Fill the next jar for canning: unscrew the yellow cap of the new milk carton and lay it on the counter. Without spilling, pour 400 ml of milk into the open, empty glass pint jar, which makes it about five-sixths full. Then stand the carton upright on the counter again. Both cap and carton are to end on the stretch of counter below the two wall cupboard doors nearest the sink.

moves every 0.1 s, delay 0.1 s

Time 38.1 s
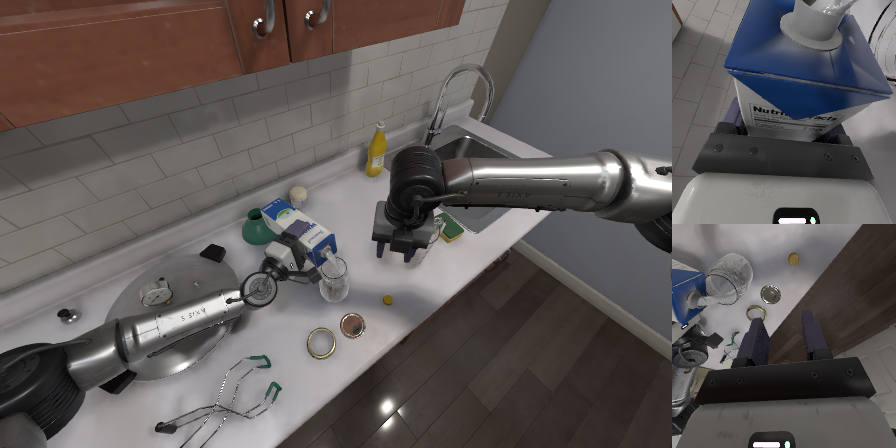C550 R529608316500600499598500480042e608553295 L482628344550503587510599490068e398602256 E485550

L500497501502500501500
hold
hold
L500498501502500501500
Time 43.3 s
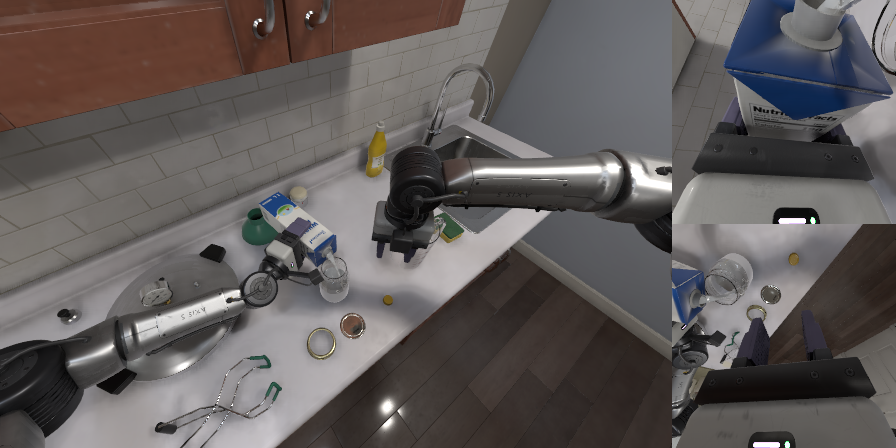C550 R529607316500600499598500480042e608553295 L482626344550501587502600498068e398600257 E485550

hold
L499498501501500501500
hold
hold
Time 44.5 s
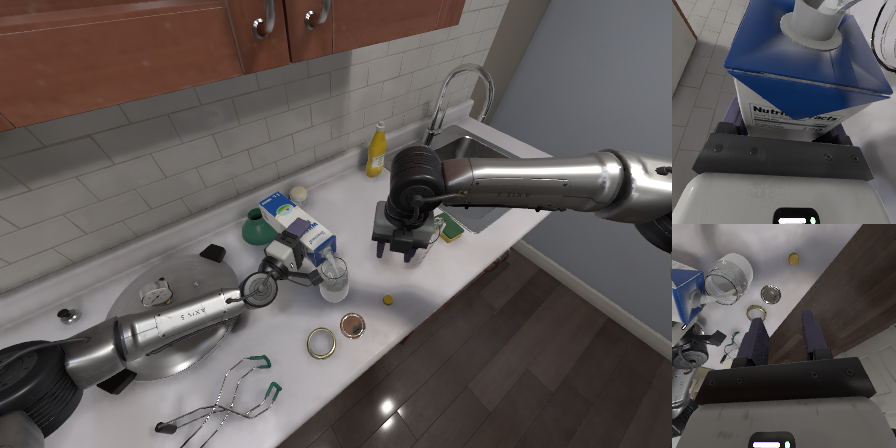C550 R529607316500600499598500480042e608553295 L482626344550501587501600499068e398600257 E485550

hold
L501498500
L501498500502499501500
hold
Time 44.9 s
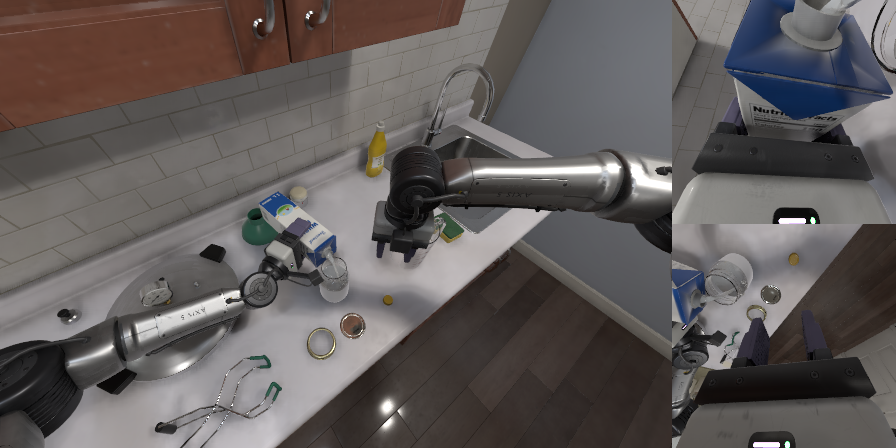C550 R529607316500600499598500480042e608553295 L482626344550500587501600499068e398600257 E485550

L500498500502500501500
L500498500502500502500
L499498501
L500498501
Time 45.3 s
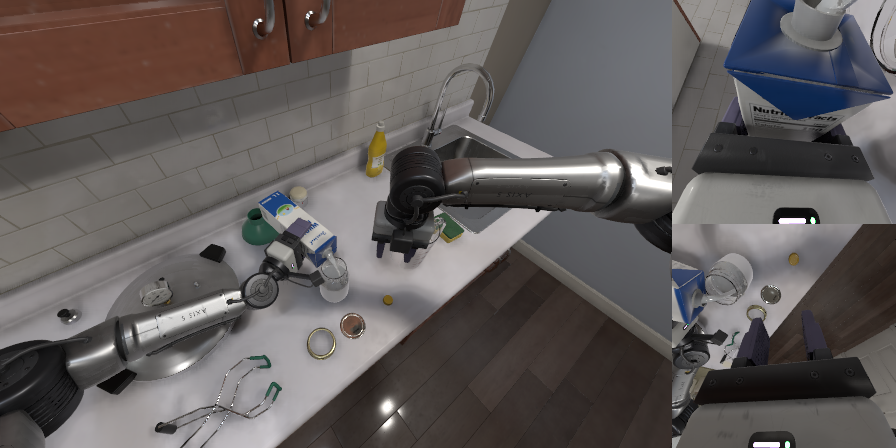C550 R529607316500600499598500480042e608553295 L482626344549500587499600501067e398600257 E485550

L500498500501500500500
hold
hold
hold
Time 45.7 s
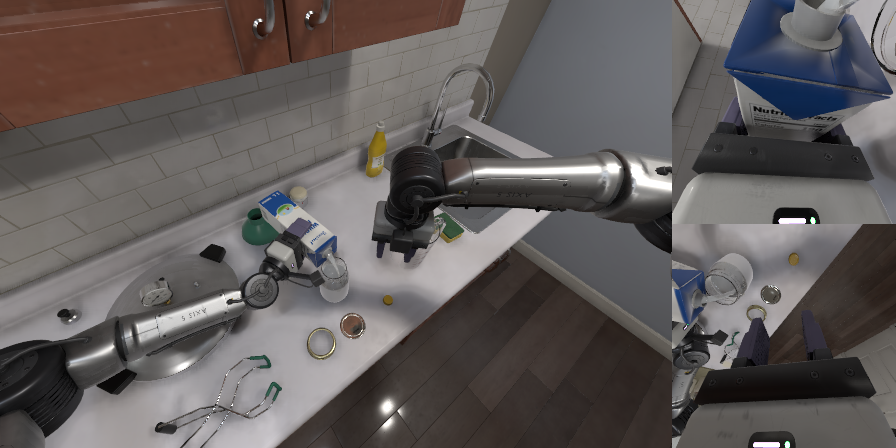C550 R529607316500600499598500480042e608553295 L482626344549499587499600501067e398600257 E485550

L500499501501500501500
hold
L500498500
hold
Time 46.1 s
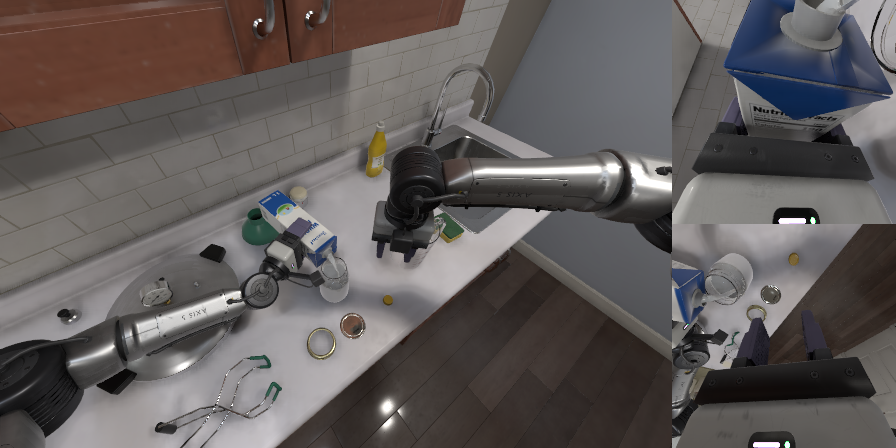C550 R529607316500600499598500480042e608553295 L482626344549499587498600502067e398600257 E485550

hold
hold
hold
hold
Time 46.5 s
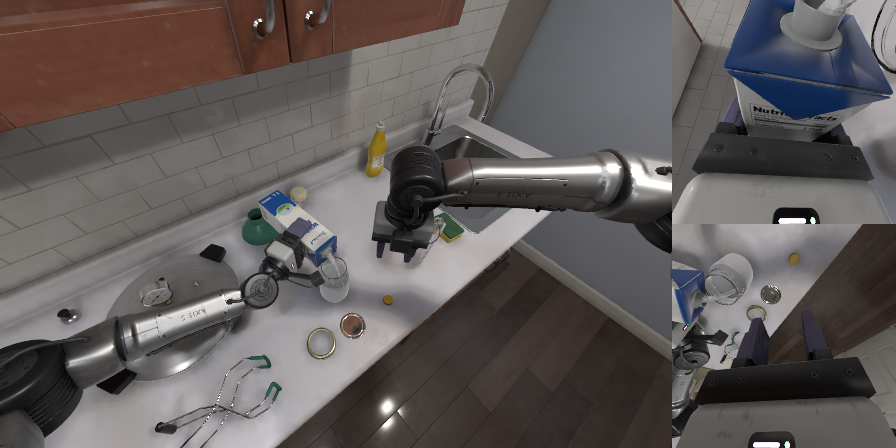C550 R529607316500600499598500480042e608553295 L482626344549499587498600502067e398600257 E485550

hold
hold
hold
L500499500501500501500
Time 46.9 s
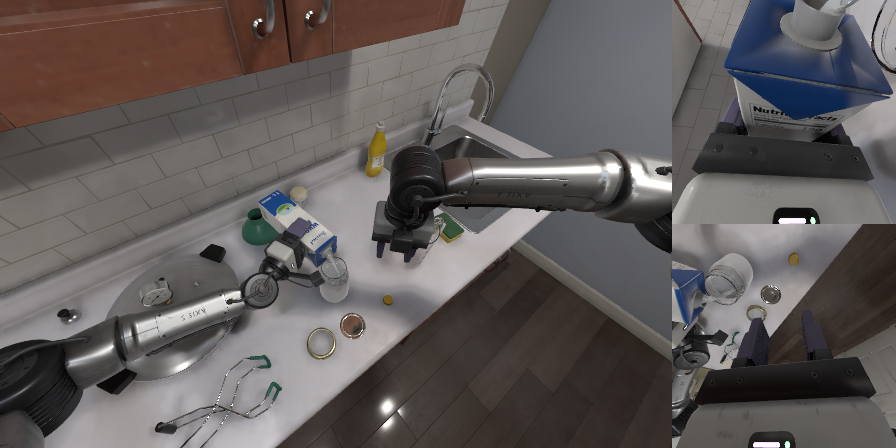C550 R529607316500600499598500480042e608553295 L482626344549499587498600502067e398600257 E485550

hold
hold
L501499500501500500500
hold
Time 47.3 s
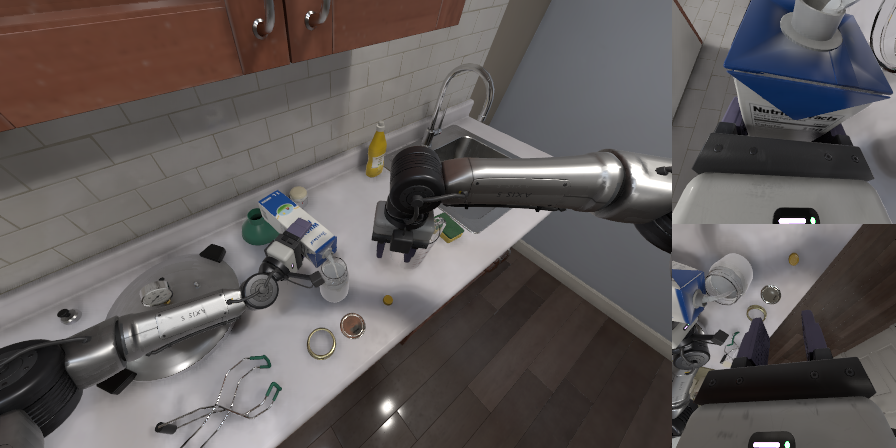C550 R529607316500600499598500480042e608553295 L482626344549499587498600502067e398600257 E485550

hold
hold
hold
hold
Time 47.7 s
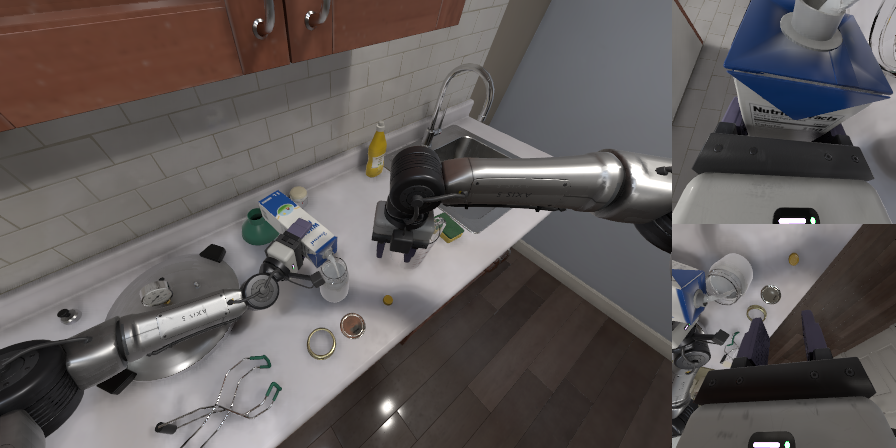C550 R529607316500600499598500480042e608553295 L482626344549499587498600502067e398600257 E485550

L500498500
hold
hold
L500501500499500498500
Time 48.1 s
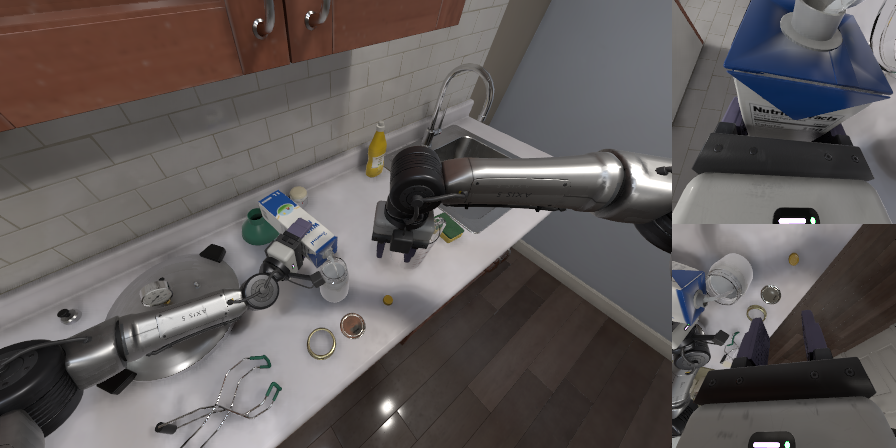C550 R529607316500600499598500480042e608553295 L482626344549499587498600502067e398600257 E485550

L500503500497500496500
L500504500494500494500e500500500
L501504499493500493500e500500500
L502504499492500492500e500503499
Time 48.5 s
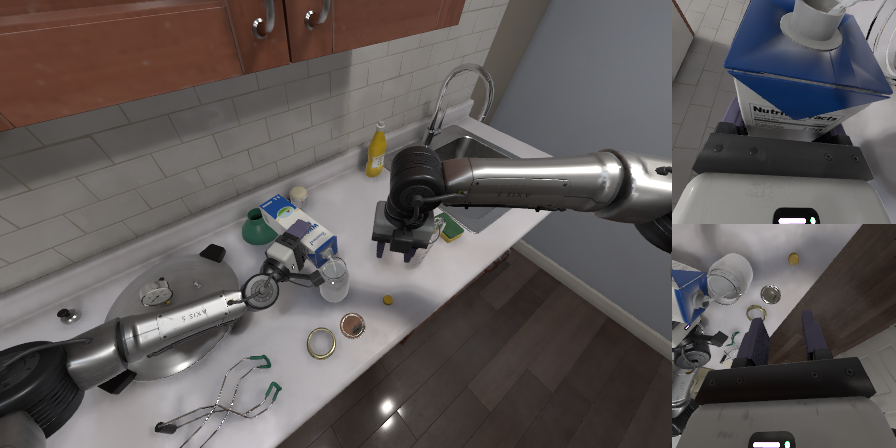C550 R529607316500600499598500480042e608553295 L482627343549502587505600495067e398601257 E485550

L503506498491500491500e500503499
L503506497491500490500e500503499
L503505498491500490500
L502503498492500491500
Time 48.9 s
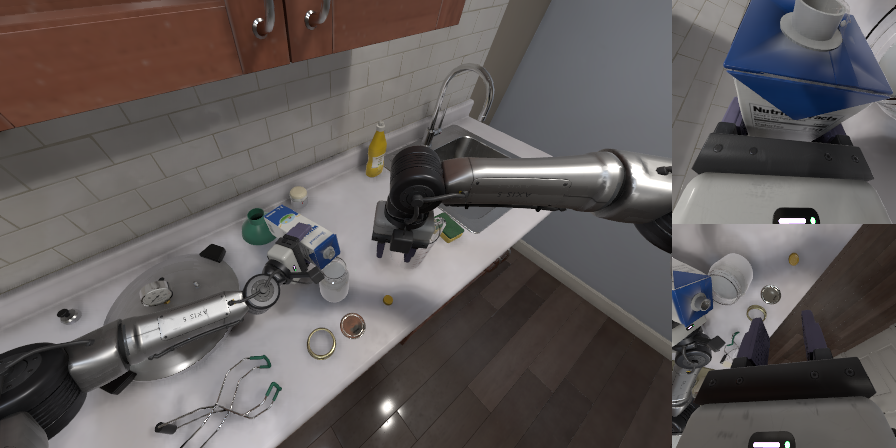C550 R529607316500600499598500480042e608553295 L484630342550507587519596481067e398602256 E485550

L502502498493500493500
L501500499495500494500
L501497499496500495500
L501496499497500497500
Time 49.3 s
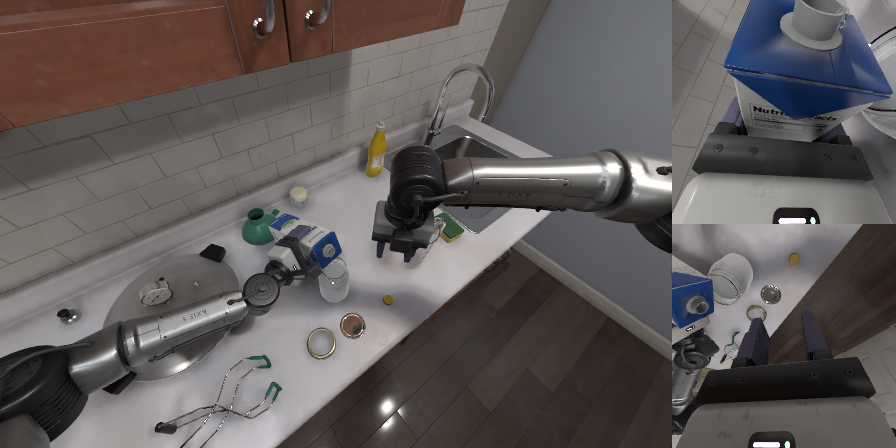C550 R529607316500600499598500480042e608553295 L484631342551511586530591471067e398603256 E485550

L501496500499501498500
L500497500
hold
L500498500501499501500
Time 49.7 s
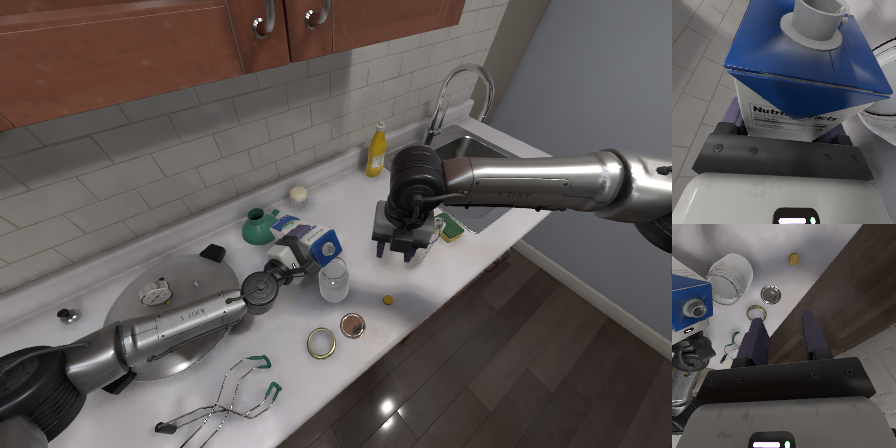C550 R529607316500600499598500480042e608553295 L485630341552511585533589468067e397603255 E485550

hold
hold
hold
hold
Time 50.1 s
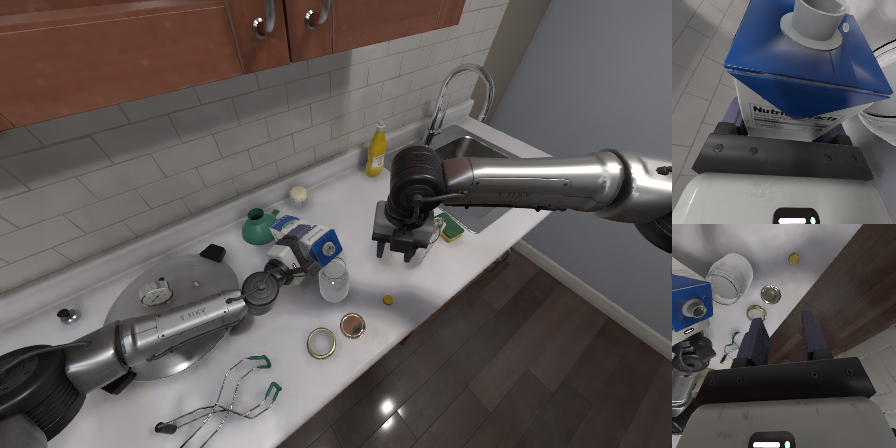C550 R529607316500600499598500480042e608553295 L485630341551512585533589468067e398602256 E485550

L500499501
hold
L500497501497501497500
L499495501492501492500
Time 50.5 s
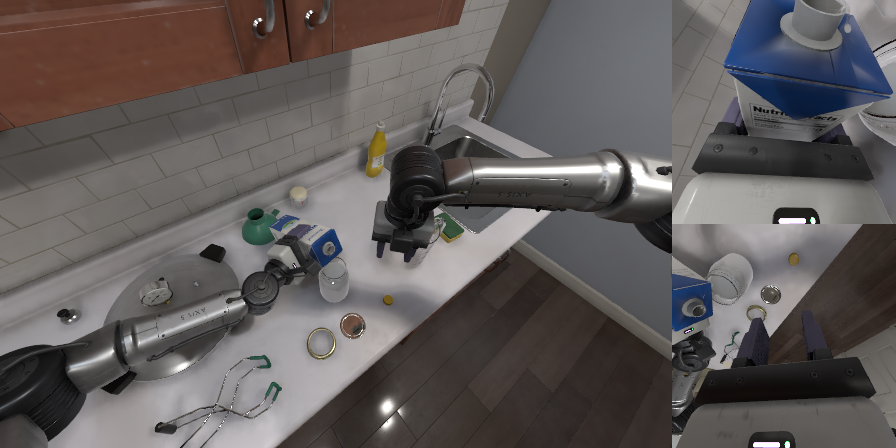C550 R529607316500600499598500480042e608553295 L485630341551512585534588467067e398602256 E485550

L497493503489500489500
L497493503488500487500
L495493505488500487500
L493495507487500487500
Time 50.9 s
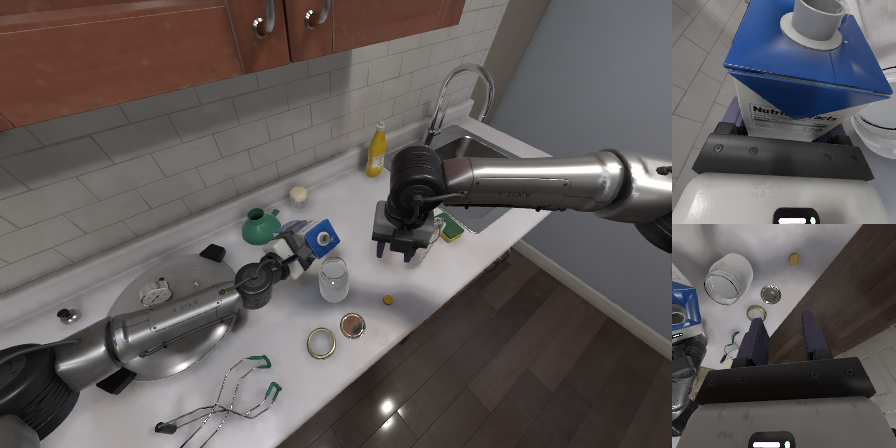C550 R529607316500600499598500480042e608553295 L484628342555518582548573452067e396600256 E485550

L491495511487500486500
L491494513487500486500
L495496517487499486500
L502498522487498486500
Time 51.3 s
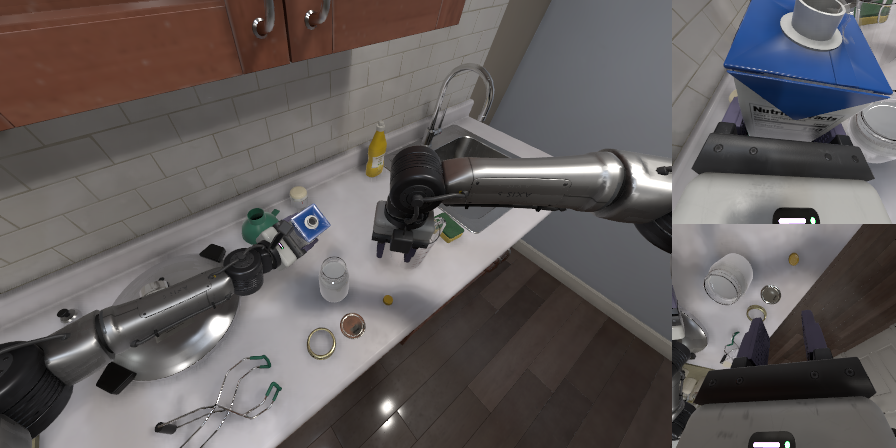C550 R529607316500600499598500480042e608553295 L481626347559522577561550439067e396598256 E485550

L509500527487498486500
L513501529487498486500
L513503529487498486500
L512504528488498486500
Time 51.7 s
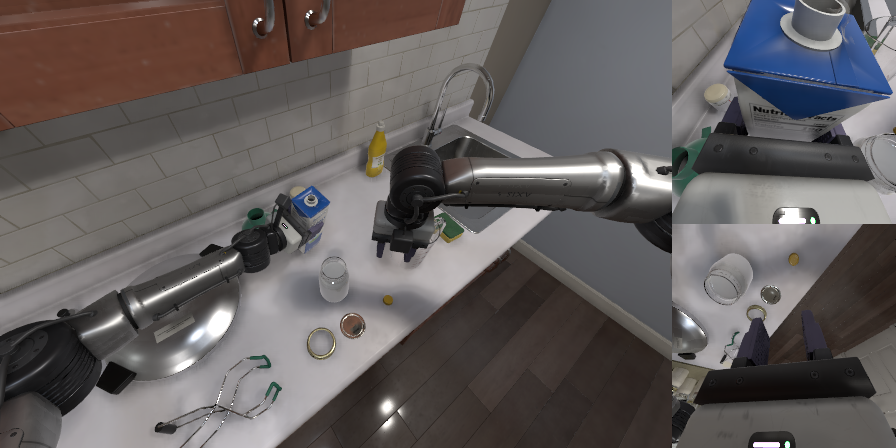C550 R529607316500600499598500480042e608553295 L485627358563525574571521433067e404596262 E485550

L510506523490499489500
L507508516493499493500
L503511508496499496500
L501514503
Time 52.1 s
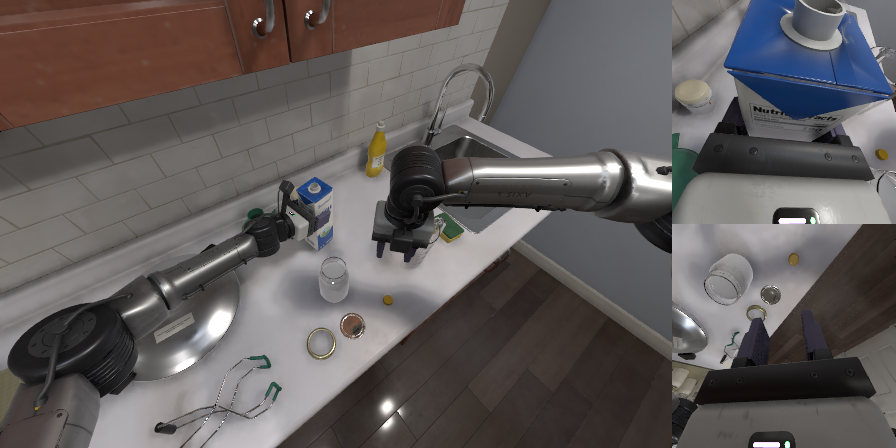C550 R529607316500600499598500480042e607553295 L489630367565525571574502432067e415595268 E485550

L500510500
hold
hold
hold
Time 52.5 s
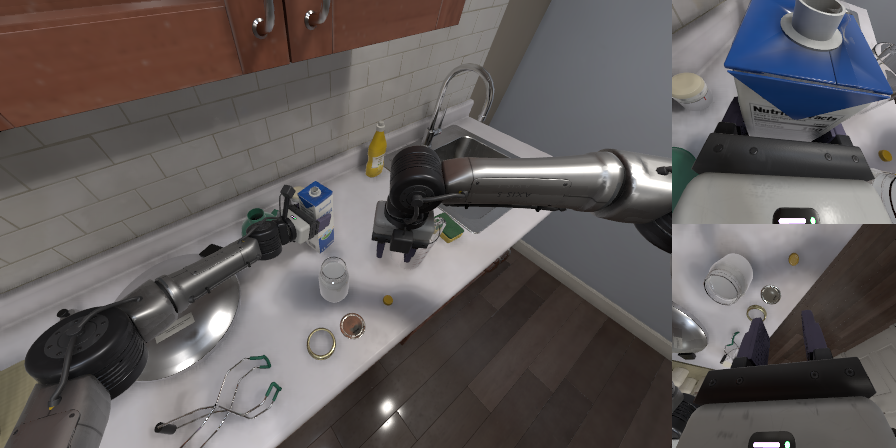C550 R529607316500600499598500480042e608553295 L489633367565525571574500432067e417598268 E485550

hold
hold
hold
hold
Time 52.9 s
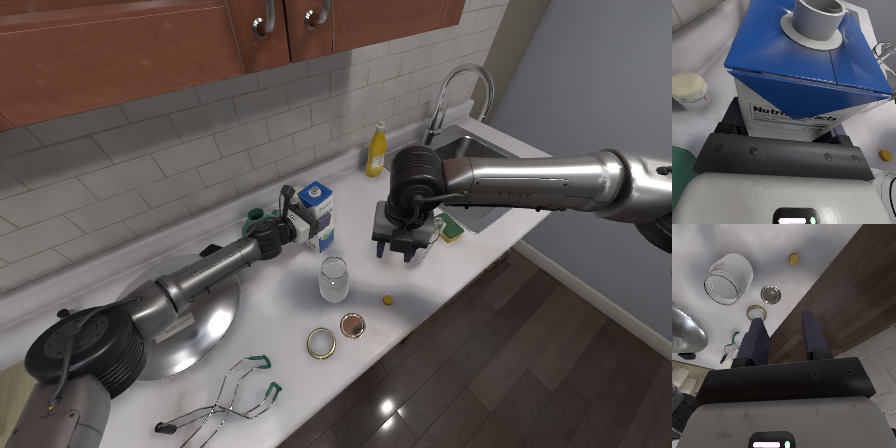C550 R529607316500600499598500480042e608553295 L489633367565525571574500432067e417598268 E485550

L500500500499500499527
hold
hold
hold
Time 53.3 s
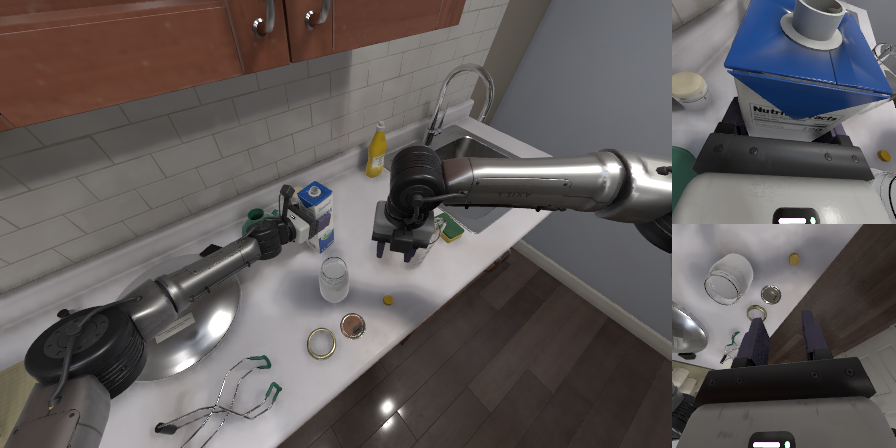C550 R529607316500600499598500480042e608553295 L489633367565525571574500432067e417598268 E485550

hold
hold
hold
hold
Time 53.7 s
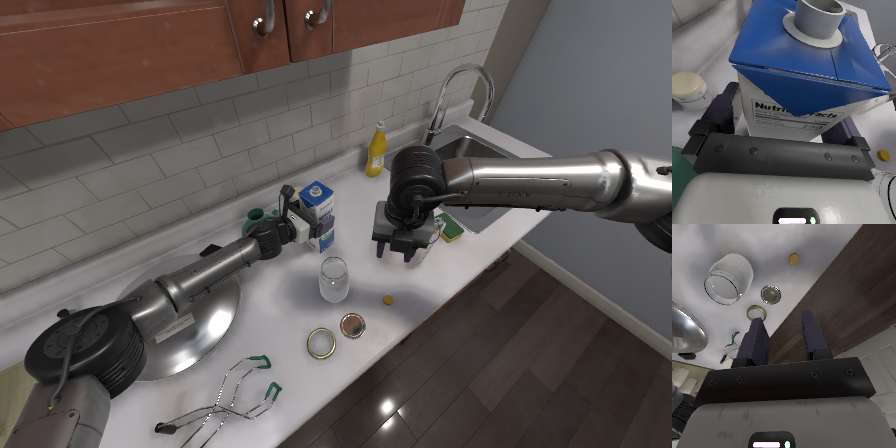C550 R529607316500600499598500480042e608553295 L489633367566525571574499432094e417598268 E485550

L496499496
L488496488
L479491478
L472486469
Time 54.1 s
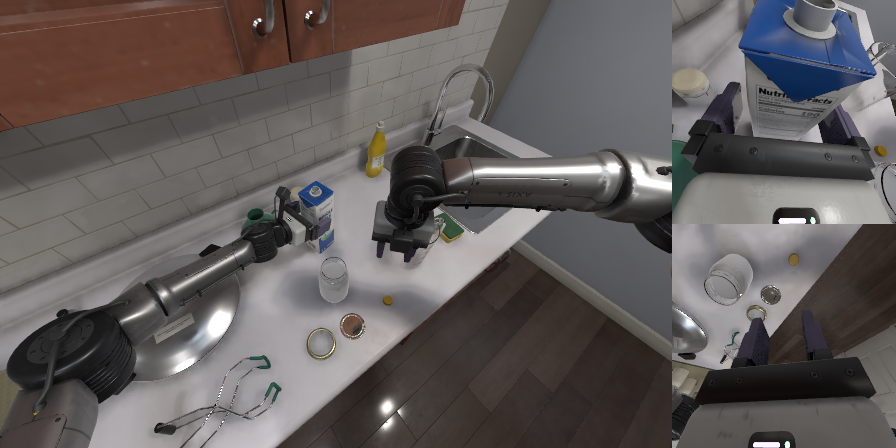C550 R529607316500600499598500480042e608553295 L485632364565525571574499433094e413598266 E485550

L469479466
L471472468
L477469474
L483473481
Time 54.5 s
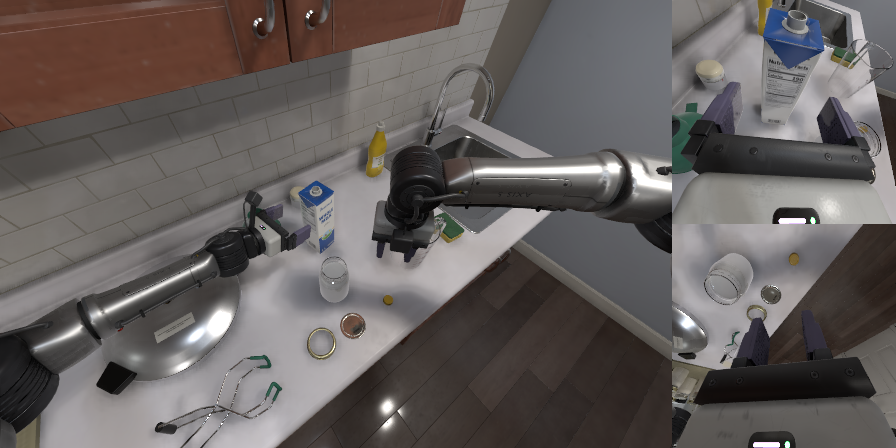C550 R529607316500600499598500480042e608553295 L473622350565525572574499433094e395592257 E485550

L489482488
L495492494
hold
hold
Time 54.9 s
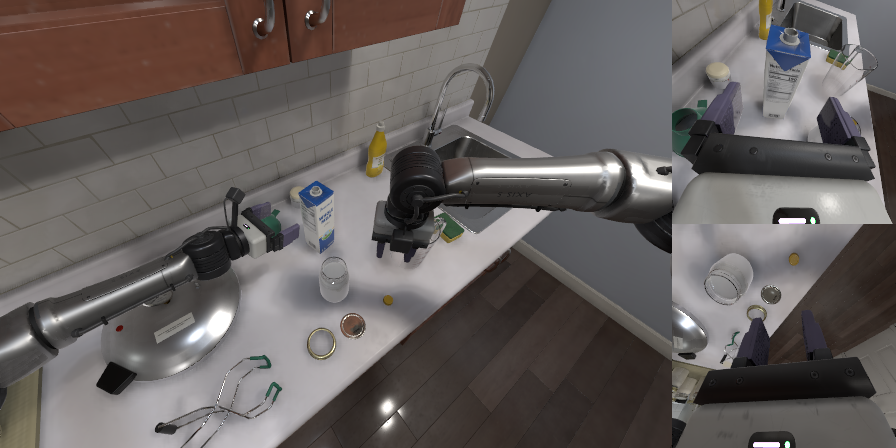C550 R529607316500600499598500480042e608553295 L469616346565525571574499433094e388585252 E485550

hold
hold
hold
hold
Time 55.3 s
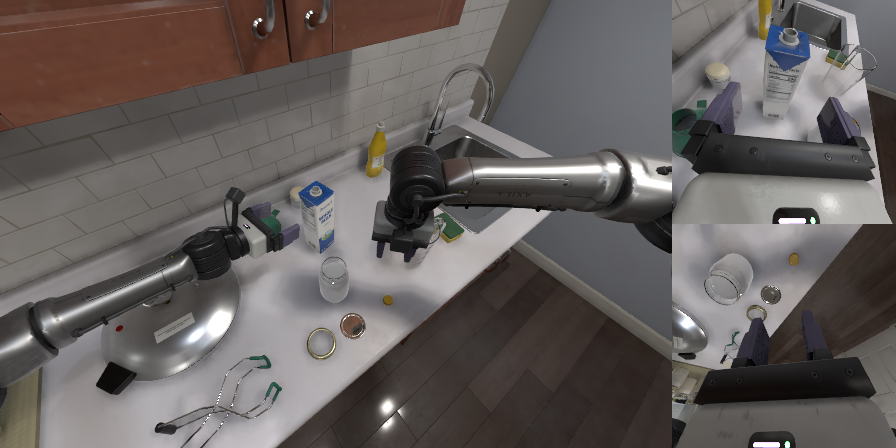C550 R529607316500600499598500480042e608553295 L469616346566525571574499432094e388585252 E485550

hold
hold
hold
hold
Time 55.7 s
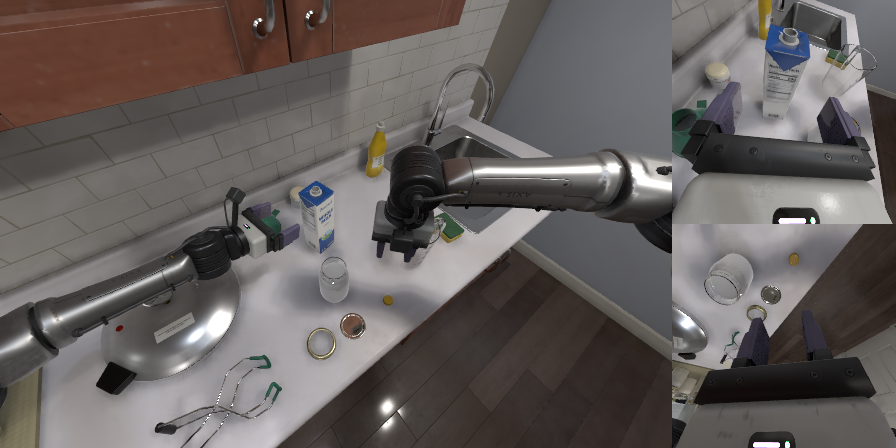C550 R529607316500600499598500480042e608553295 L469616346566525571574499432094e388585252 E485550

hold
hold
hold
hold
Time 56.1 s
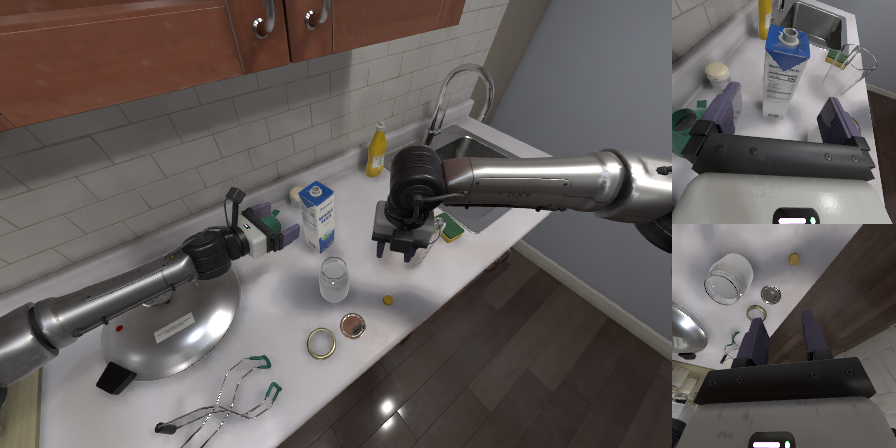C550 R529607316500600499598500480042e608553295 L469616346566525571574499432094e388585252 E485550

hold
hold
hold
hold
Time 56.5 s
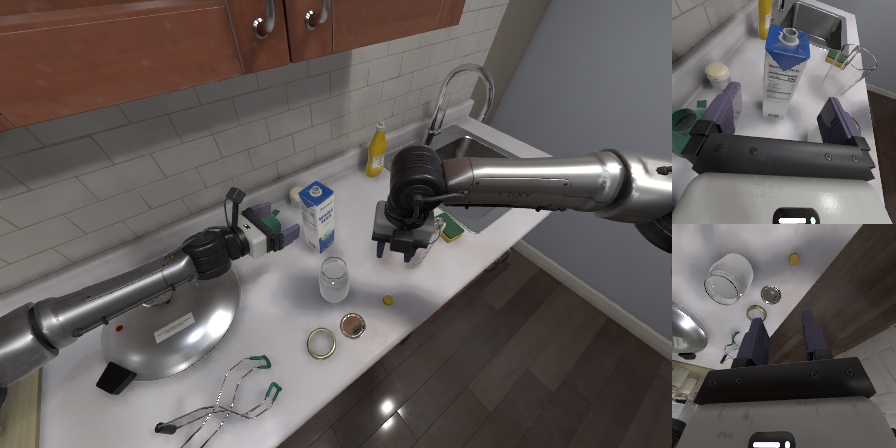C550 R529607316500600499598500480042e608553295 L469616346566525571574499432094e388585252 E485550

hold
hold
hold
hold
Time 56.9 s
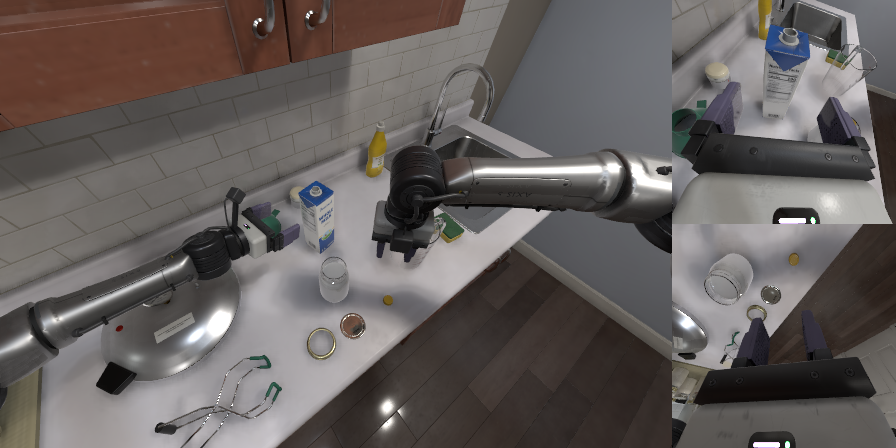C550 R529607316500600499598500480042e608553295 L469616346566525571574499432094e388585252 E485550

done
